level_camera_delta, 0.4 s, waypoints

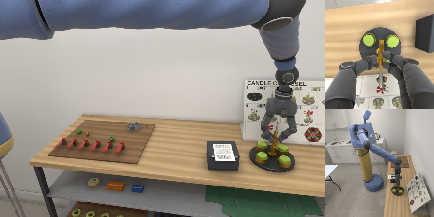R 441 525 828, 0 100 1, -94 0 35, 10, tips 0 -18 176, 15 15 178, -15 14 178. Base. Camera 638, -2 41 91, 100 5 0

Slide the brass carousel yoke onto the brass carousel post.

R500500500500500500499t500499500i500501500m500501500 B500500500
